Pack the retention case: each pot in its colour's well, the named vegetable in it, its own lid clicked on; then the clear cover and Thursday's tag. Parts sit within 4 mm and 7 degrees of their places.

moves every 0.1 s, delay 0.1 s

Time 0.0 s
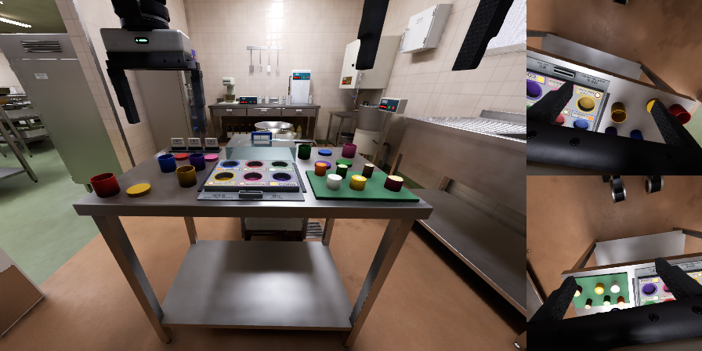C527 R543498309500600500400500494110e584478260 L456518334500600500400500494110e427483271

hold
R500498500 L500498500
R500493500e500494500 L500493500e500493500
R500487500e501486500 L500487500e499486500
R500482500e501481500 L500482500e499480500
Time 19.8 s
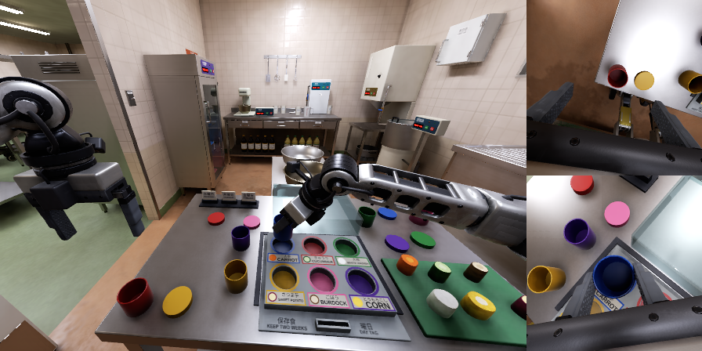C527 R514587342460585535566500575052e600548292 L427563310500600500600500506110e379530262

hold
hold
R499505500
R499511499
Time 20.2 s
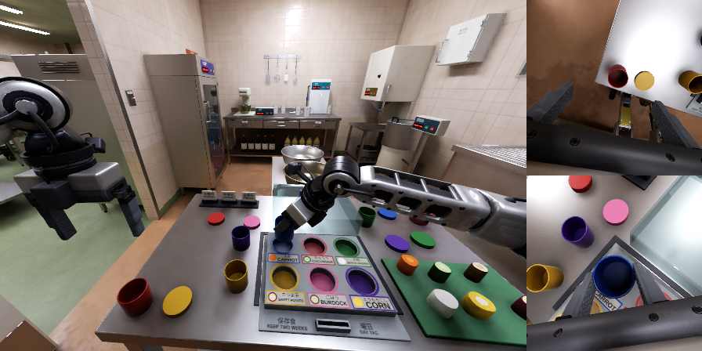C527 R514587342460585535566500575052e600548292 L428563310500600500600500506110e379530262

R499518499e501503499
R499522499e500506499
R499520500
R499516500
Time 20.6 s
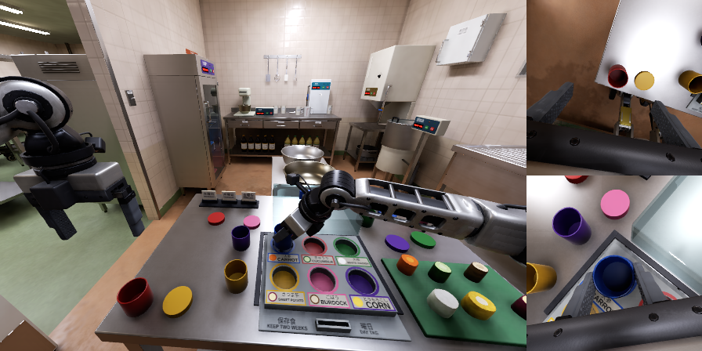C527 R513596342460585535566500575052e600551291 L428563310500600500600500506110e379530262

R500510501
R500507500
hold
R500502500500500500510
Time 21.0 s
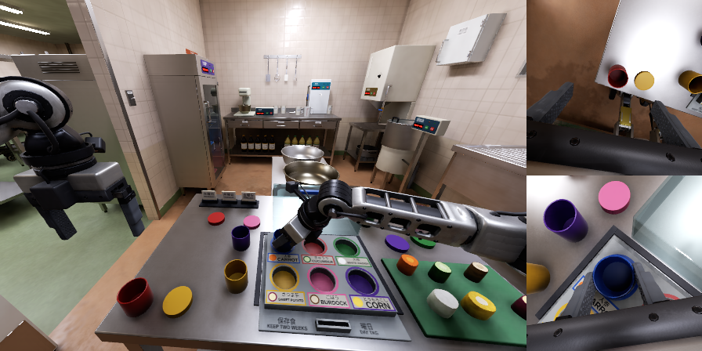C527 R513599342460585535566500575052e600553291 L428563310500600500600500506110e379530262

hold
hold
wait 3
R500493500
R500483500
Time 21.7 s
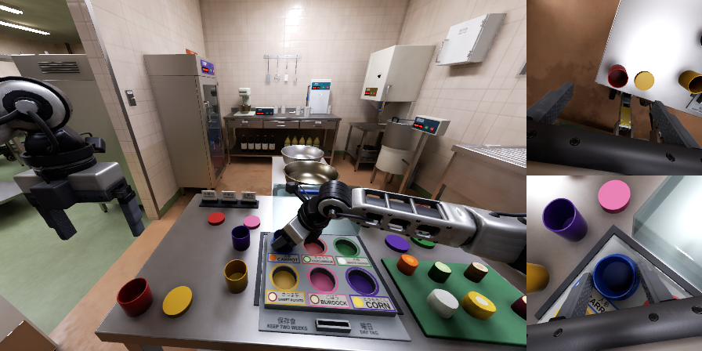C527 R513600342460585535566500575062e600553291 L428563310500600500600500506110e379530262

R498470499
R492463496500498500507
R475472489501494501500
R457486482502490502500
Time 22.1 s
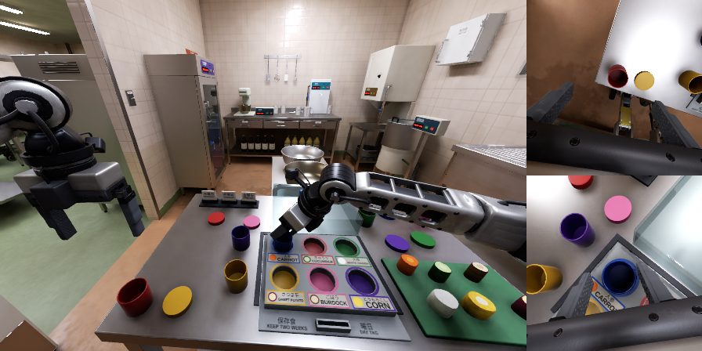C527 R510586341459585534564500577069e597548294 L427563310500600500600500506110e379530262

R449496478501489502500e469497519
R447500478501488502500
R448501477501488502500
R448501477501488503500
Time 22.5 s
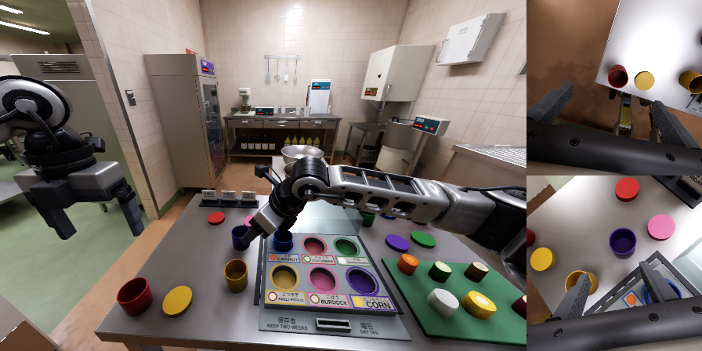C527 R491584333452583529552500586069e587547300 L428563310500600500600500506110e379530262

R448502477501488503500
R449502477501488502500
R449501477501488502500
R448500477501489503500
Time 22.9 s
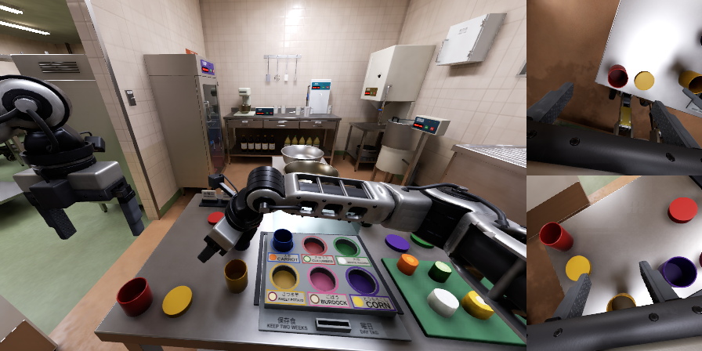C527 R465585321444581519533500594069e565549307 L428563310500600500600500506110e379530262

R448501477501489503500
R449501478501488503500
R452502479500489503500
R457504480500490503500
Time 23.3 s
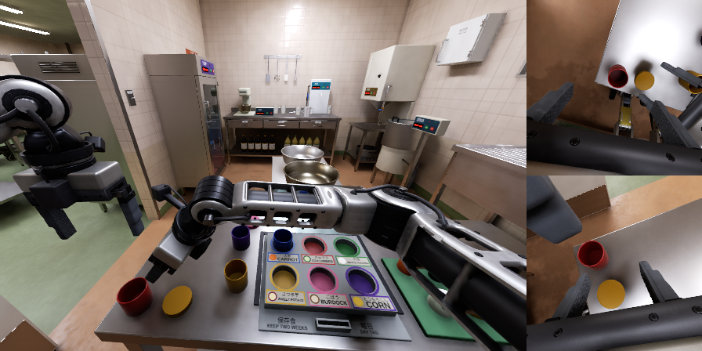C527 R442585311439578510516500599069e546551306 L427563310500600500600500506109e379530261

R468506483501492502500
R477510483502493497500
R485511486
hold
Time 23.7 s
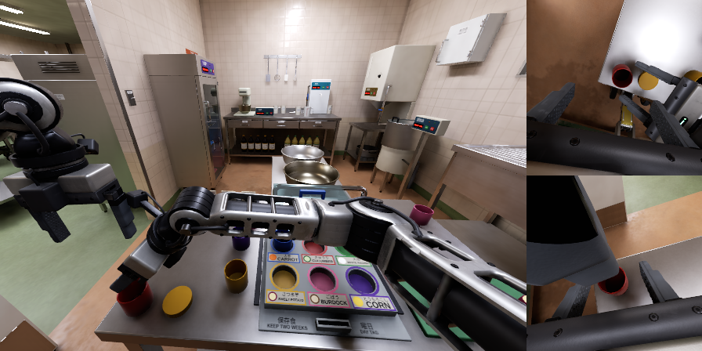C527 R433586309428570504510504599069e544556305 L425563309500600499600500507105e378531259

hold
hold
R494504489
R494503489
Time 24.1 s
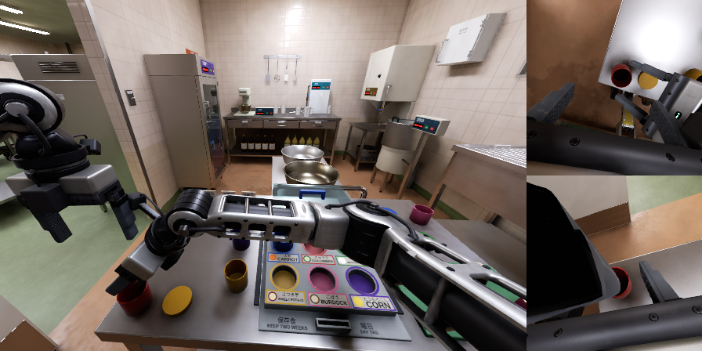C527 R432587308429570502509506599069e542557305 L426563309500600499600500505107e378531260

R494504489
R494507490
R494508490
hold
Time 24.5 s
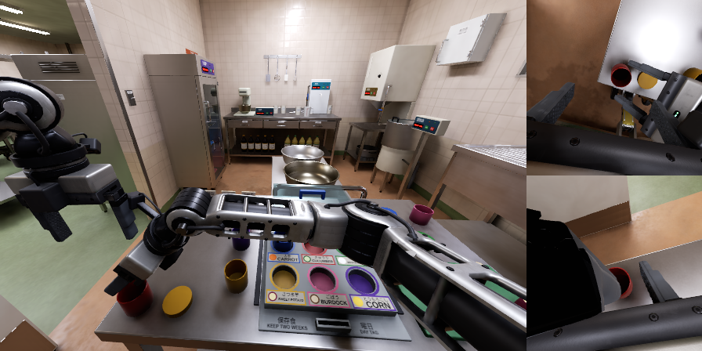C527 R431586308429570501509507599069e542557305 L426563309500600500600500504107e378531260

hold
hold
R495503490
R495501490
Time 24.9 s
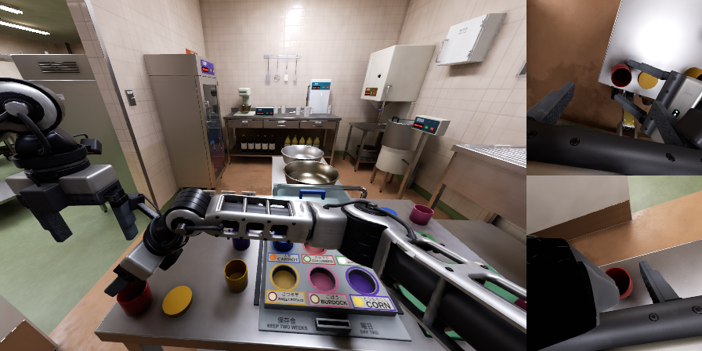C527 R431587308429571501508507599069e542557305 L426563308500600499600500504107e378531260

R495503490
R495506490
R495507490
hold
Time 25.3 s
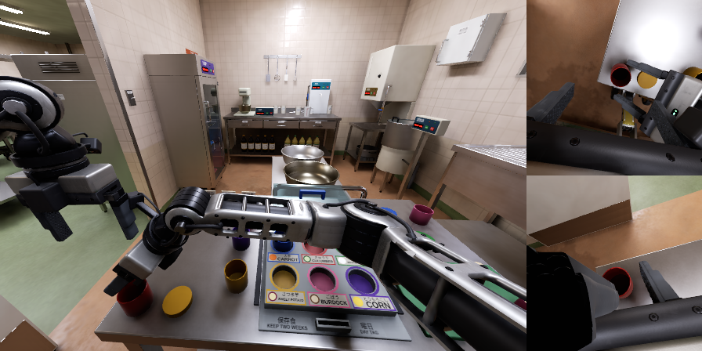C527 R431587308429571500508507599069e541557305 L426563308500600500600500503107e378531260

hold
hold
R496512490
R496520491
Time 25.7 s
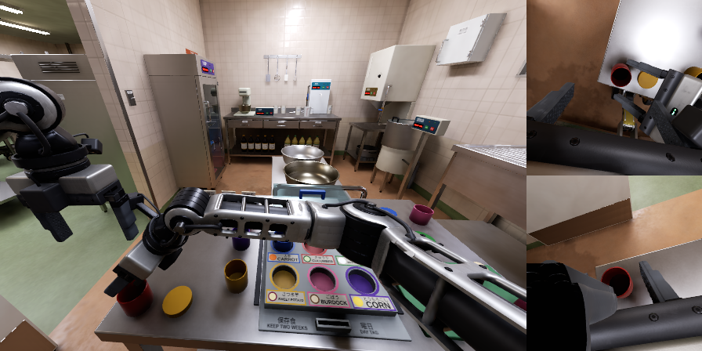C527 R431587308430571500508508599069e541557305 L426563308500600500600500503107e378531260

R497529492
R497535491
R497530490
R499521491
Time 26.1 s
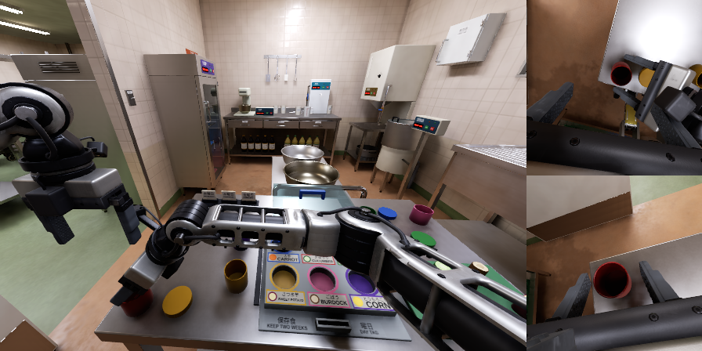C527 R430596308432573498507508599069e540559304 L427564308497600498600503501109e378531261

R500516492
R499511493509500496479
R500507497
hold
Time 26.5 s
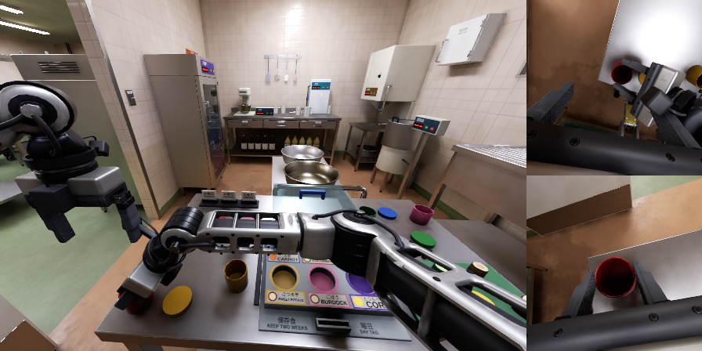C527 R430599307435576499506506600053e538560303 L427564308497600497600503502109e379530262

R500506496
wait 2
R500499496
R501490496
R503473497
R509459500
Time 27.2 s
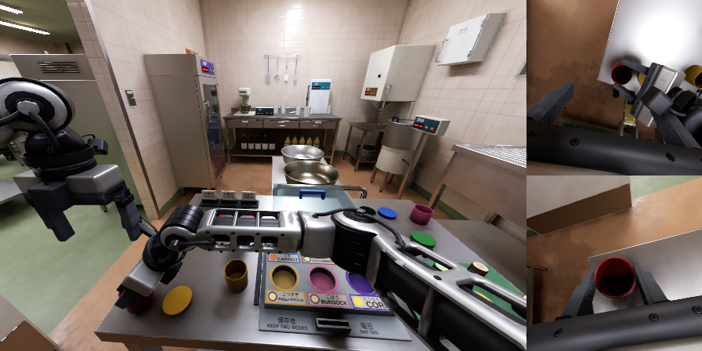C527 R431598307435576499506507600053e538559303 L428563308499600498600501502109e379530262

R523456504
R538461511e539475510
R549467518509502506500e556485508
R555474523
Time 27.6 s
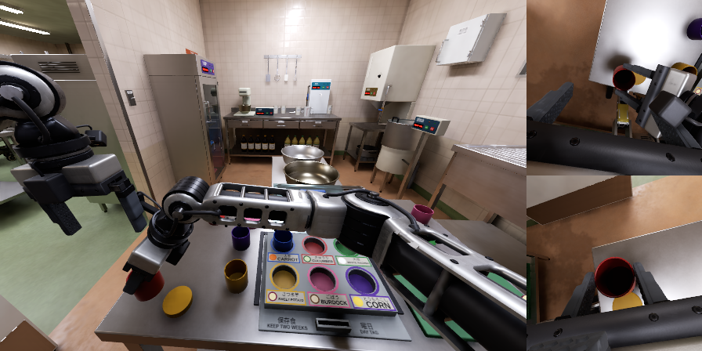C527 R441587308448585496504507600053e540548306 L431560309505600501600495500110e379530262

R502502499500499501500 L504497500501501498500
R502500499500499502500
hold
hold
